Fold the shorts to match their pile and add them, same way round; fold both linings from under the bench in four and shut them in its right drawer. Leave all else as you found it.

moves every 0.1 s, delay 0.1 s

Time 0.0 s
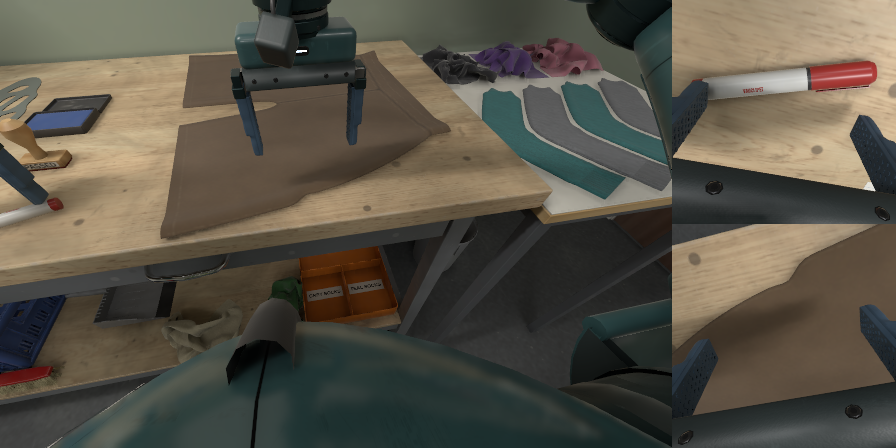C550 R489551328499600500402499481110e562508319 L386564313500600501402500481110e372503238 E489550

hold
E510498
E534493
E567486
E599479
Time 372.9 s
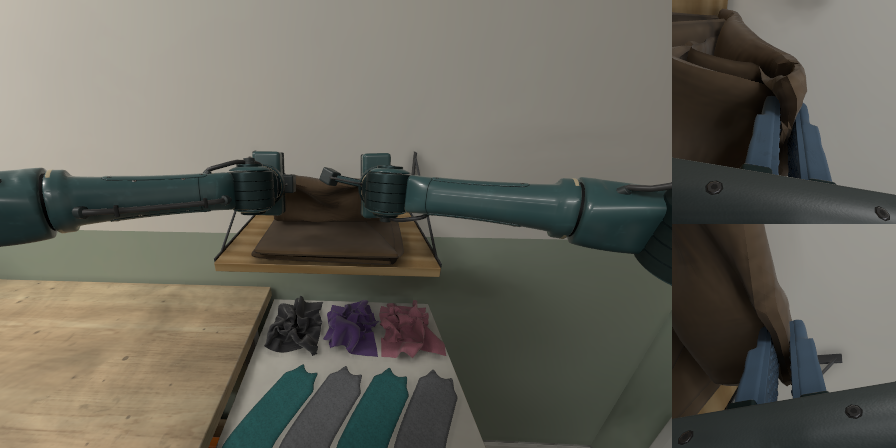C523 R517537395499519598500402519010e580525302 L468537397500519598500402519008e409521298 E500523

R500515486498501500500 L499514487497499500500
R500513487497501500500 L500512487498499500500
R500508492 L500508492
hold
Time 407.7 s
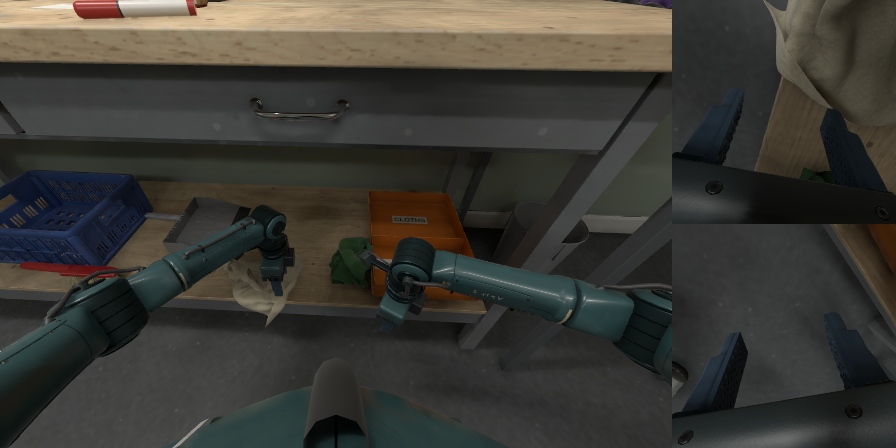C543 R528641326500600509542492590060e593581288 L461652357500600500500500600060e421583295 E500543

R486520499496477499500e482515500
R488518498496480499500e484513499
R490515498497484500500e486510499
R491511498497487500500e489507499
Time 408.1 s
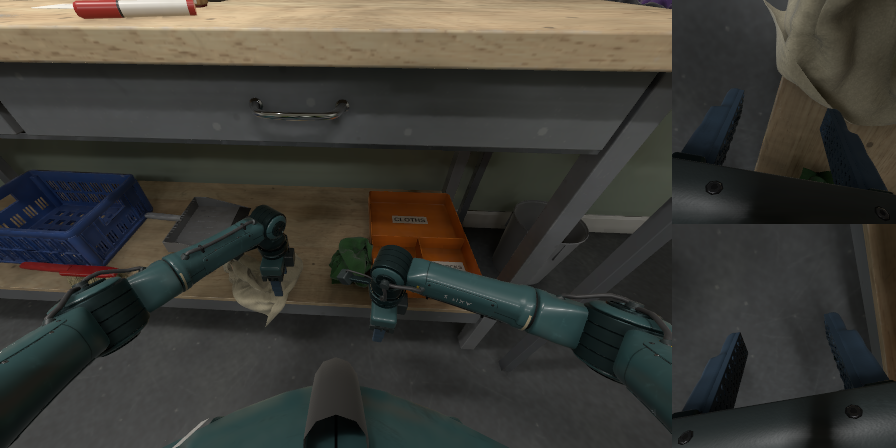C543 R522650326500600503511497599060e586587288 L461653357500600500500500600060e421583295 E500543

R494509498498491500500e492506499
R497505499499495500500
hold
hold
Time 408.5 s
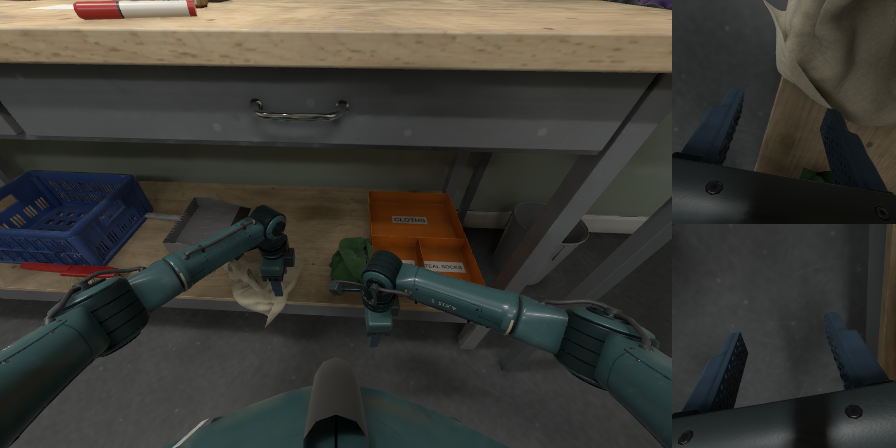C543 R520653325500600500500500600060e583589288 L461653357500600500500500600060e421584295 E500543

hold
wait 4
R501500500 B504500500
B514501500
B529502500
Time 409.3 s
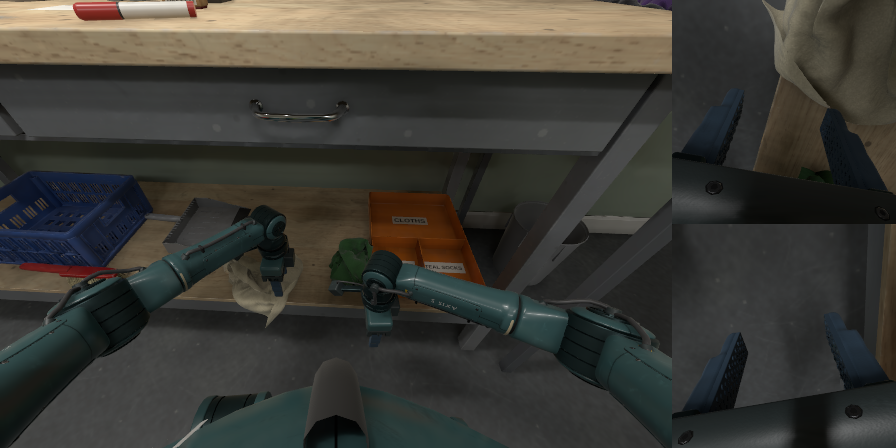C543 R520653326500600500500500600060e584589287 L461653357500600500500500600060e421584295 E500543

B543502500
B553503500
B558503500
B557504501
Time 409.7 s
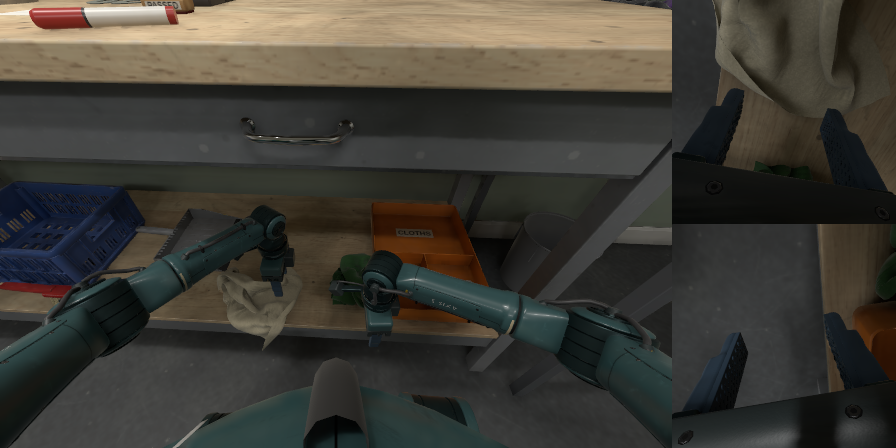C543 R520653325500600500500500600060e584589288 L461653357500600500500500600060e421584295 E500543

B553503501
B544503500
B532502500
B517501500
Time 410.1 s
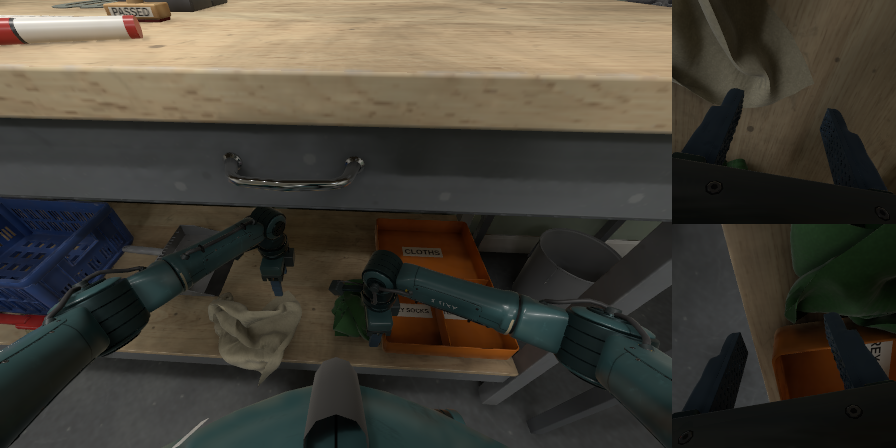C543 R520653325500600500500500600060e584589287 L461653357500600500500500600060e421584295 E500543

hold
hold
hold
hold
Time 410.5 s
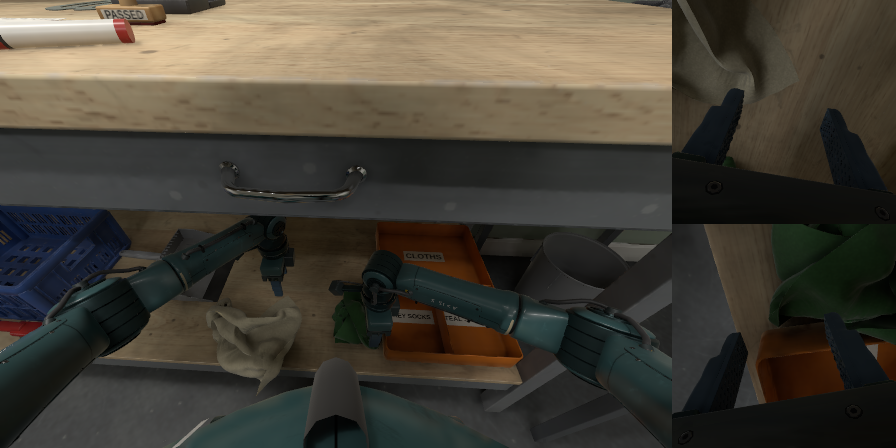C543 R520653325500600500500500600060e584589288 L461653357500600500500500600060e421584296 E500543

hold
R501506499500500500482 L501508501500500500474
R502511498 L501516502
R502514498 L502520502
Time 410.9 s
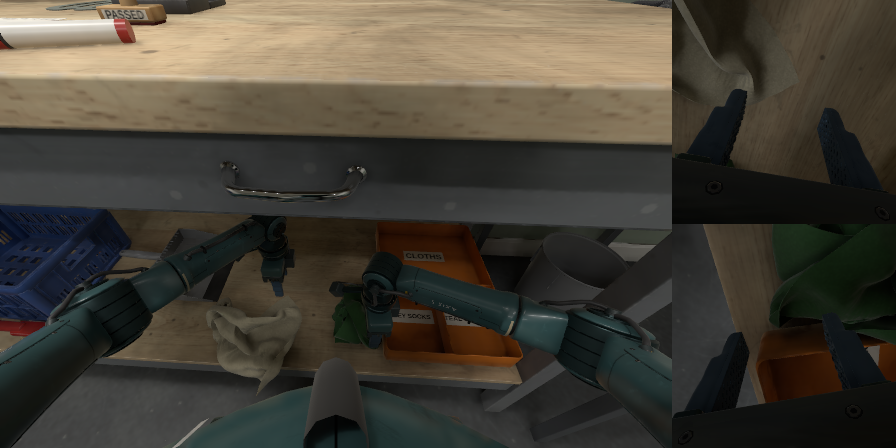C543 R521655325500600500500500600049e584589287 L461656357500600500500500600047e423584295 E500543

R502514498 L501519502
R502514498 L502519502
R502512498 L501517502
R501507499 L501511501
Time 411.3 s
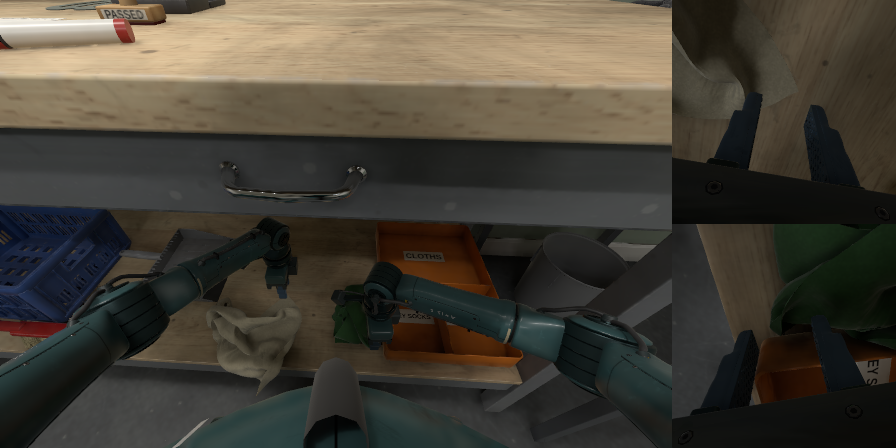C543 R521661324500600500500500600042e583591286 L462664358500600500500500600034e429586296 E500543

hold
R500500500
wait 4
R500500499
hold
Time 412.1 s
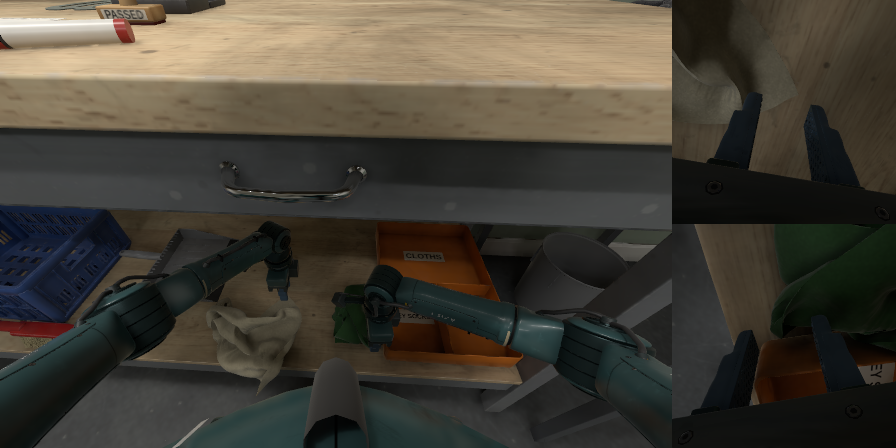C543 R522662324500600500500500600042e583591285 L462665358500600500500500600034e429586296 E500543

hold
hold
R500507500 L500505501
R500514499 L500511500
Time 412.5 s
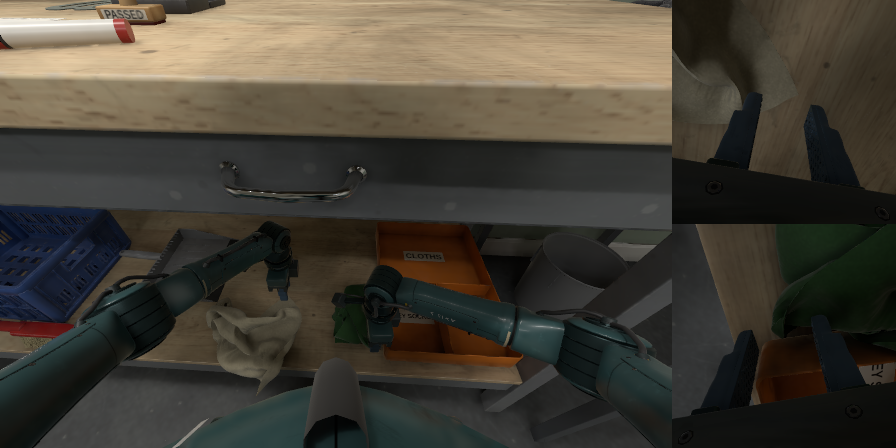C543 R522662324500600500500500600042e583591285 L462665359500600500500500600034e429586296 E500543

R499517498 L500513500
R500516499 L500512500
R500515499 L501512500
R500515499 L501512500
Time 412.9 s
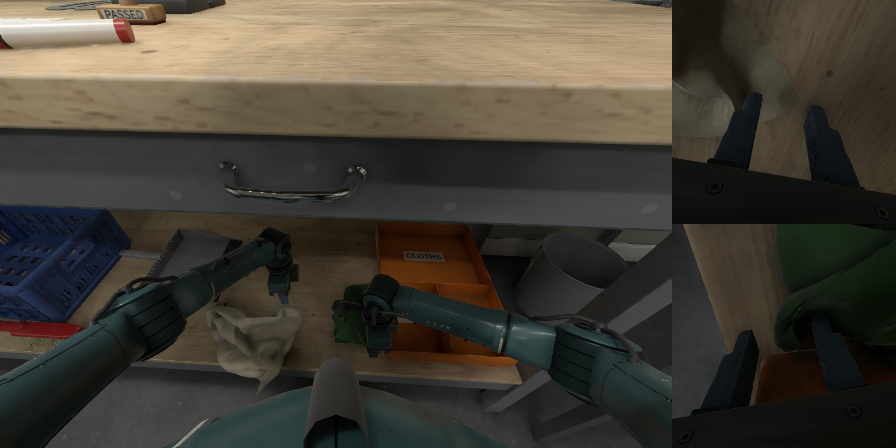C543 R522670323500600500500500600042e581594284 L462672359500600500500500600034e434587296 E500543

R500512499 L500510500
R500507500 L500507500
R500505500 L500505500
R500505500 L500505500
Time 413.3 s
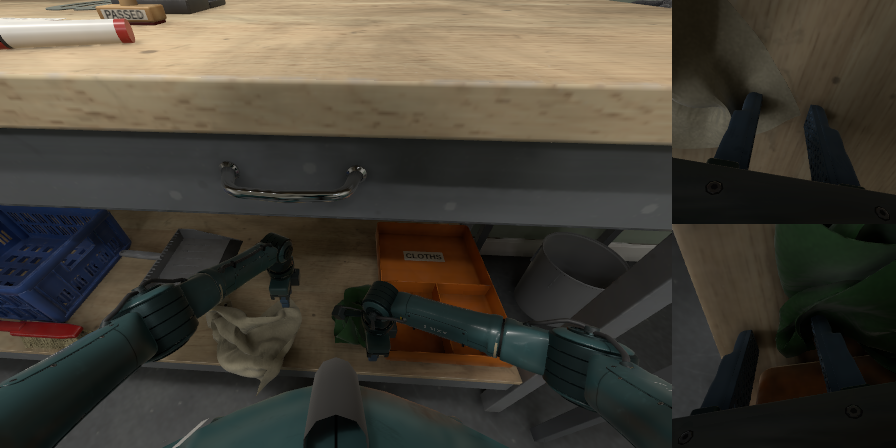C543 R521674324500600500500500600042e580595284 L462675359500600500500500600034e437587296 E500543

L500506500
hold
hold
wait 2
R500502499 L500504499
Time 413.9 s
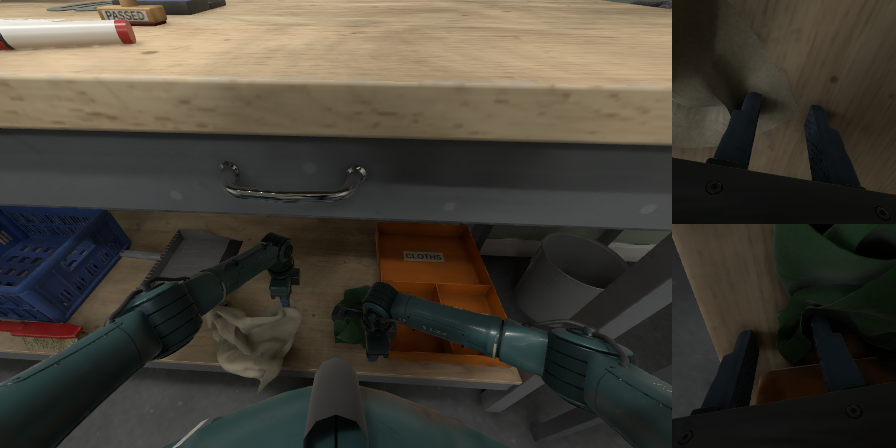C543 R521674324500600500500500600042e579595284 L462675359500600499500501600035e439587296 E500543

R500501499500500500492 L500503499501500500493
L499502499
hold
hold
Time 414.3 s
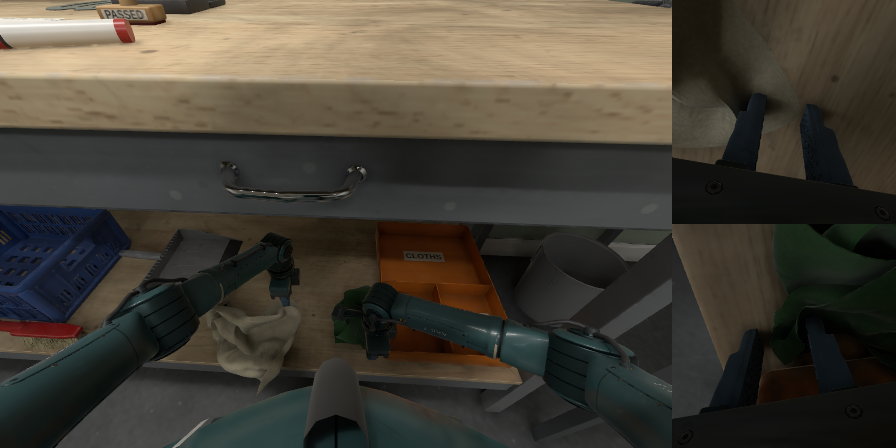C543 R521674324500600501500499600034e580595283 L462674359500600500500500600028e437587296 E500543

R500501500499500500493 L499502500500500500494
hold
hold
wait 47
R500501499500500500492 L500502499500500501495
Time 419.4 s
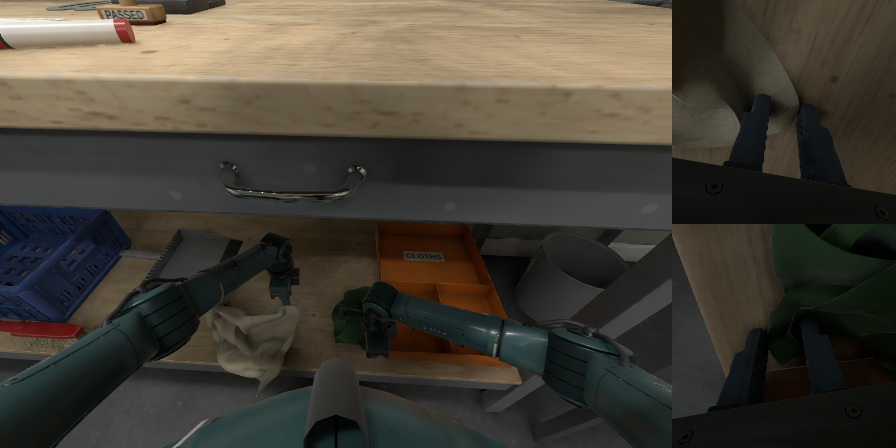C543 R521674324500600500500500600027e580595283 L462675359500600500500500600022e438587296 E500543

hold
hold
hold
R501501500499500500494 L499502500500500500495
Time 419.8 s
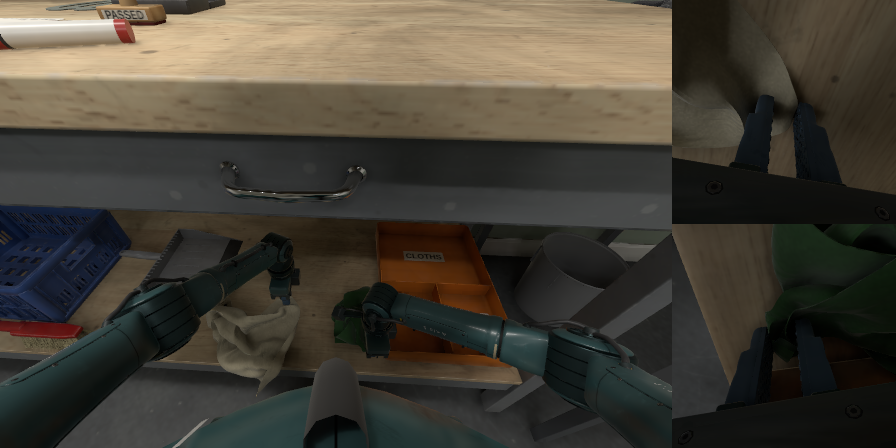C543 R521674323500600501500499600019e580595283 L462674359500600500500500600017e438587296 E500543

hold
R500501500
hold
R500501500500500499493 L500502499500500500494
R500501500500500499493 L500502499500500500494
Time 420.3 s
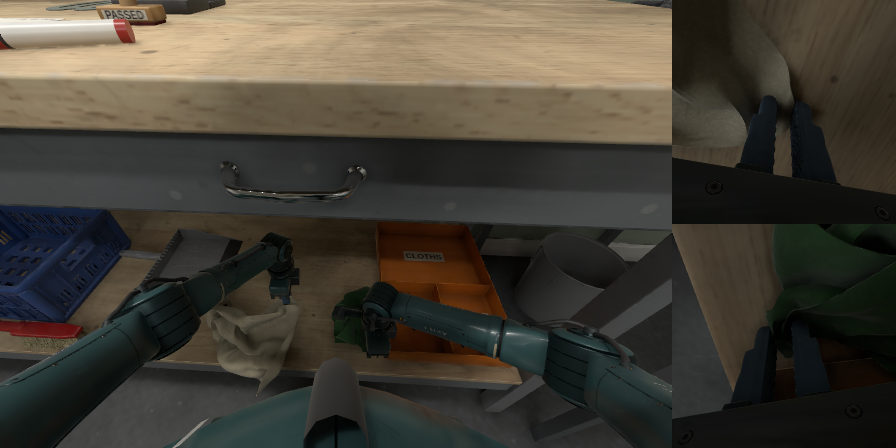C543 R521674323500600500500500600010e579595283 L462674359500600500500500600008e438587296 E500543

hold
L499502499500499500495
hold
hold
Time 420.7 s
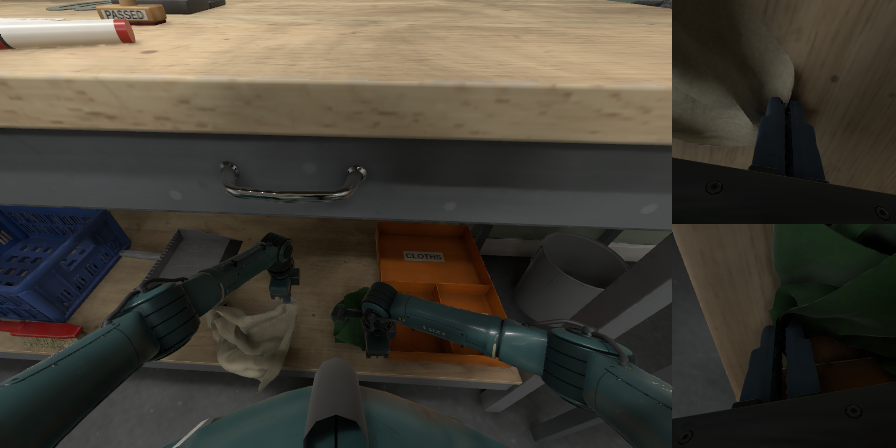C543 R521674323500600500500500600006e579595283 L462674359500600500500500600002e437587296 E500543

hold
hold
hold
hold
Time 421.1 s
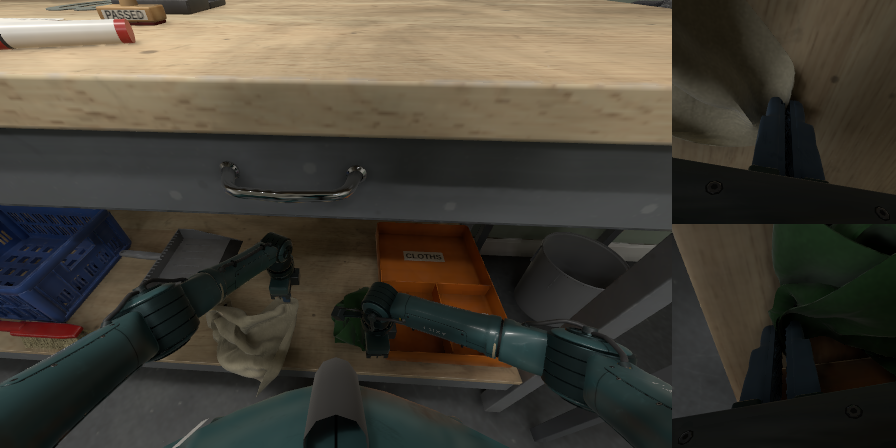C543 R521674323500600500500500600006e579595284 L462674359500600500500500600002e437587296 E500543

hold
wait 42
R498493500 L499494499
R495485500 L499485498
R493481501500500501495 L498479497
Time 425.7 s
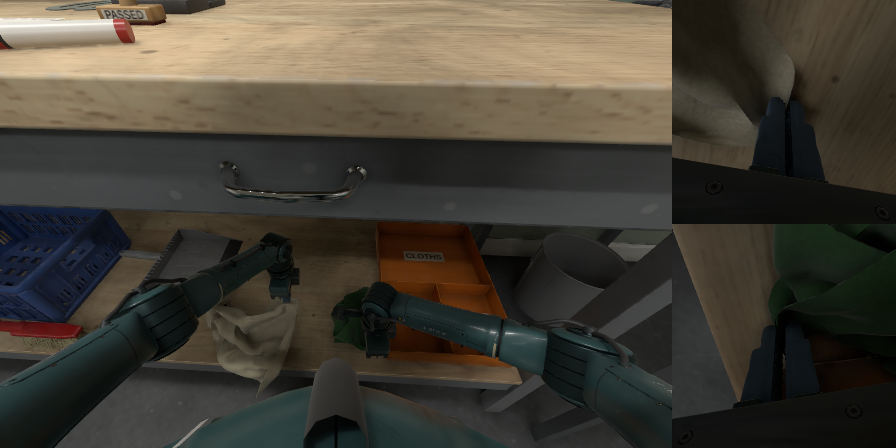C543 R521672323500600500500500600004e580594284 L462673358500600500499500600002e434587295 E500543

R494481501 L499479497
R494481501500500500500 L499479498
R494480501501500499500 L499478498501500500500
R493473503506500500500 L497473494506500500500
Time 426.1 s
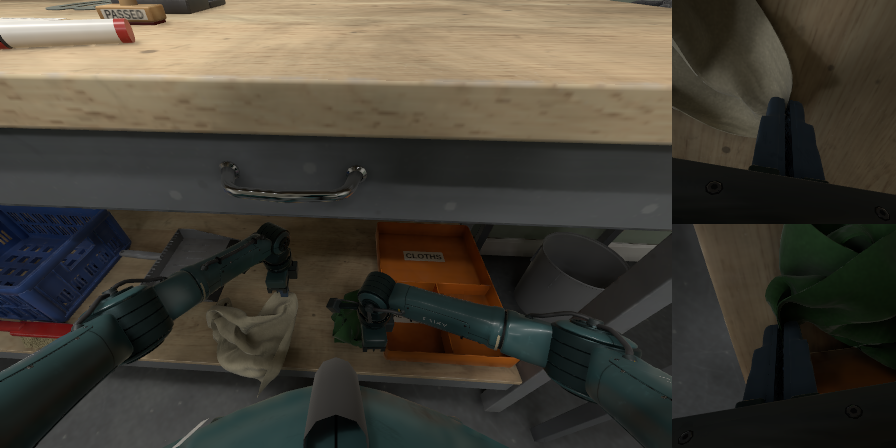C543 R518663323500600500500500600003e580592286 L461663357500600500499500600002e426587294 E500543

R493467505510500500500 L496468491511500500500e458497487
R492464506512500500500 L495465489514500500500
R491463506512500500500 L495464488514500500500
R492463505512500500500 L495464488514500500500
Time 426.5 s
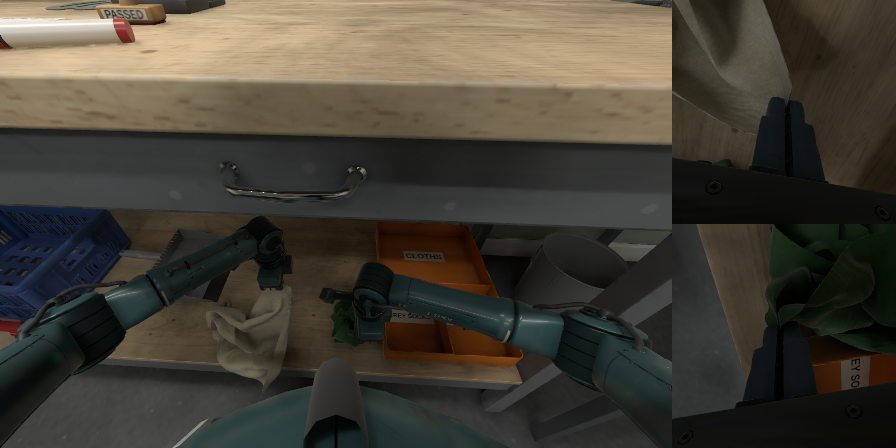C543 R515649325500599515500485599003e583588288 L460649353500598517500483598002e408585288 E500543

R492463506513500500500e501495504 L496463489514500500500
R492464506513500500500 L496463489514500500500
R492466506512500500500 L495466490513500500500
R495478504507500500500 L497479493508500500500
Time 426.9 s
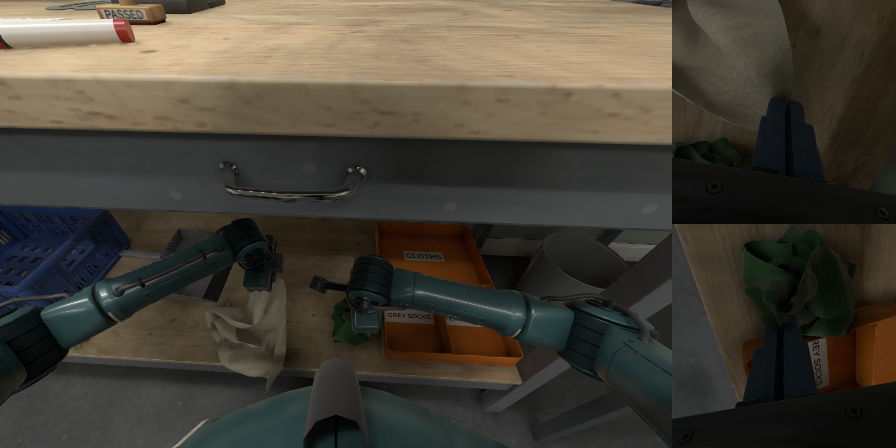C543 R511633328500594534500466594003e583586291 L458632348500593538500462593002e397582282 E500543

R499493501502500500500
R500500500 L500500500
hold
hold
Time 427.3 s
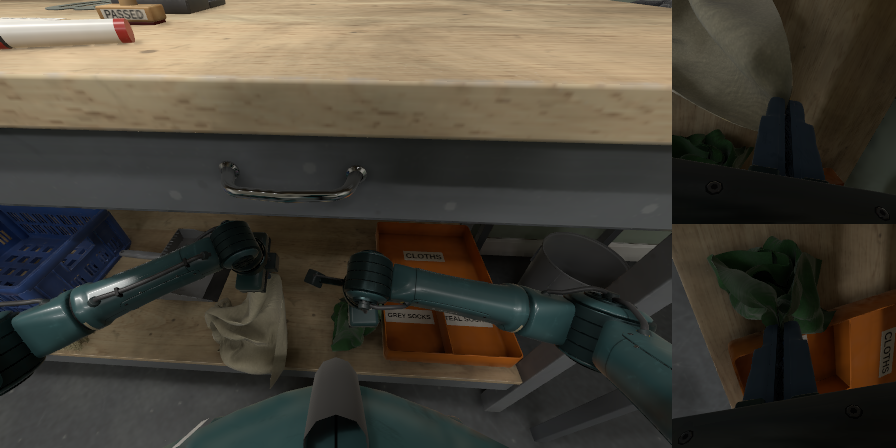C543 R510629328500593537500463593003e583585291 L457629347500591542500458591002e396582282 E500543

hold
hold
hold
hold
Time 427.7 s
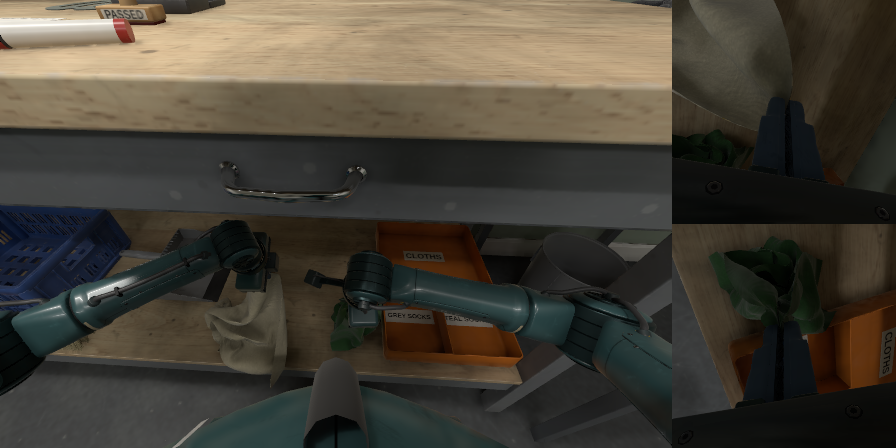C543 R510629328500593537500463593003e583585291 L457629347500591542500458591002e396582282 E500543

B498500500
B488500500
B473500500
R500499500501500500500 L500499500501500500500 B460500500
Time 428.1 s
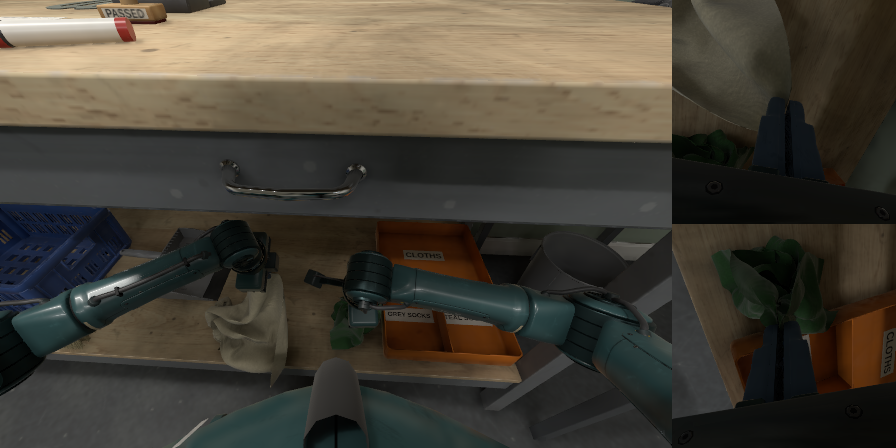C543 R510629328500593537500463593003e583585289 L457629347500591542500458591002e396582280 E500543

B454500500
B458500500
B471500500
hold
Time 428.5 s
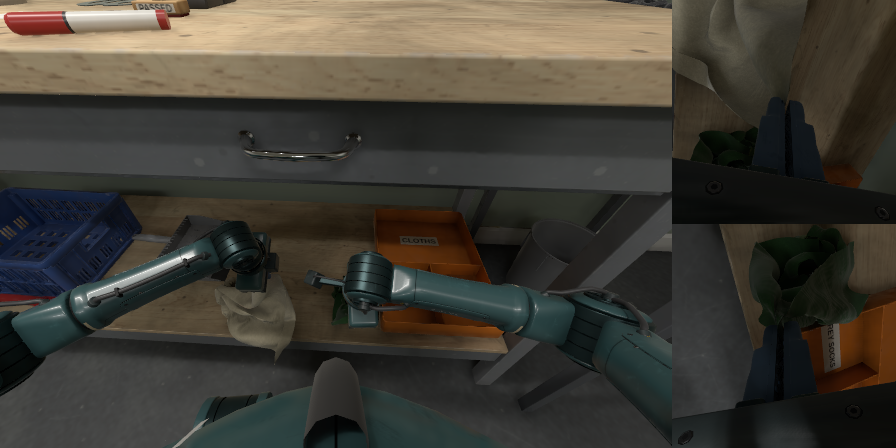C543 R510629328500593538500462593003e583585290 L457629347500591543500457591002e396582281 E500543

hold
hold
hold
hold
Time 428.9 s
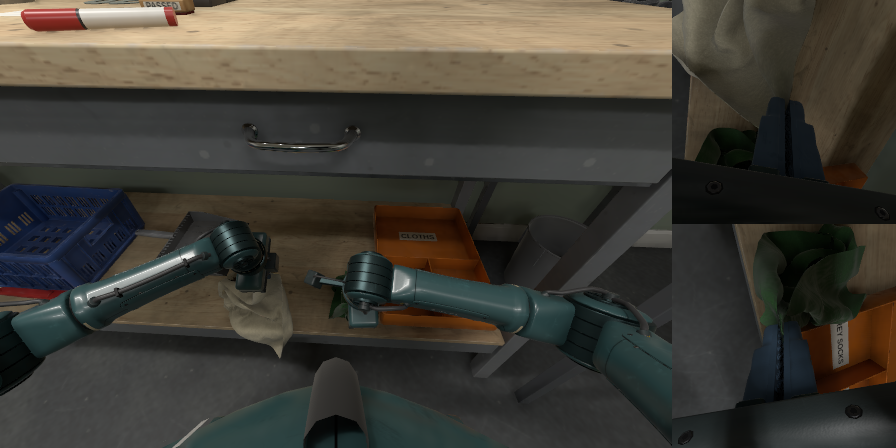C543 R510629328500593538500462593003e583585291 L457629347500591542500458591002e396582282 E500543

hold
hold
R504487505505500503500 L498487499506500500500
R508474510511499507500 L496475497512500500500
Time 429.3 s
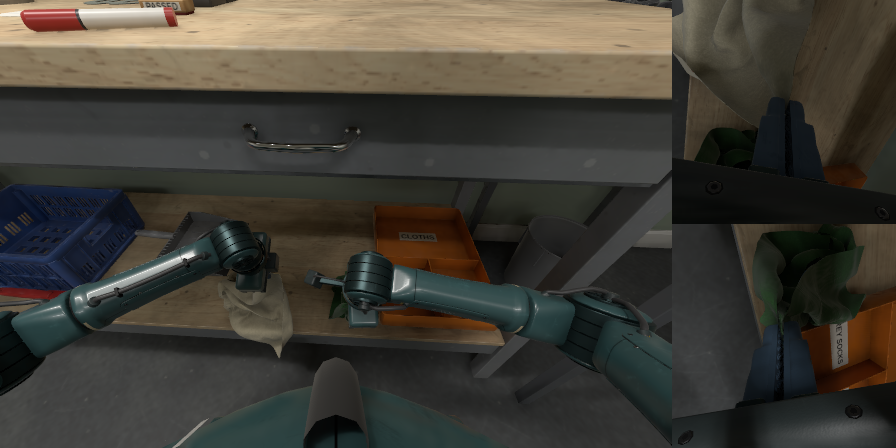C543 R511629328500592538500462592003e584584291 L457628347500590543500457590002e395581281 E500543

R509469512513499508500 L496470497514500500500
R508470512512500508500 L496470497514500500500
R509470512512500508500 L496469497514500500500
R509469512513499508500 L496469497514500500500
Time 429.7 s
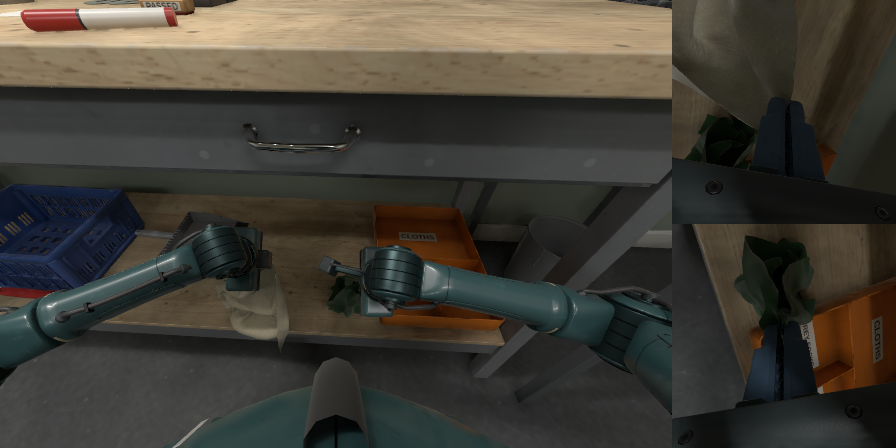C543 R514615333489583555505446584003e594580288 L456615345500579561500439579002e389579277 E500543

R509469512513499508500 L495469497513500500500
R509469512513499508500 L495469497514500500500
R509469512513500508500 L496469497514500500500
R509471511512500507500 L497472496513500500500
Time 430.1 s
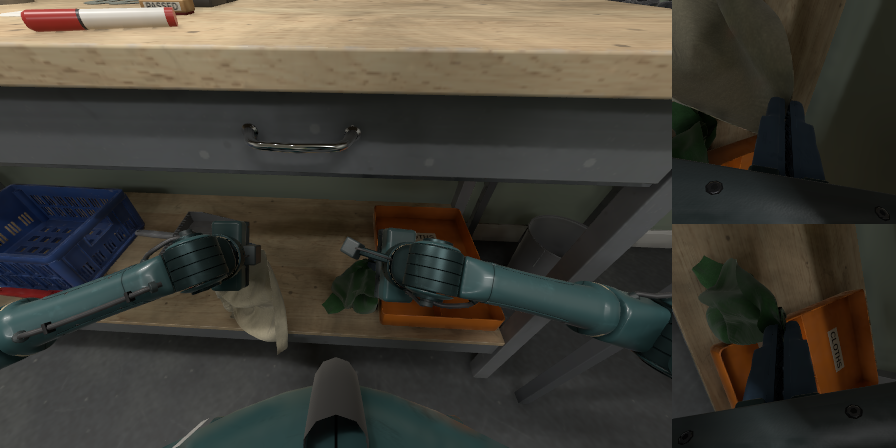C543 R519602339479569569511431572003e603577284 L454602344500565576500424565002e385576274 E500543

R506481507507500504500 L498482498508500500500
R501492502503499502500
R499498500 L500499500
hold
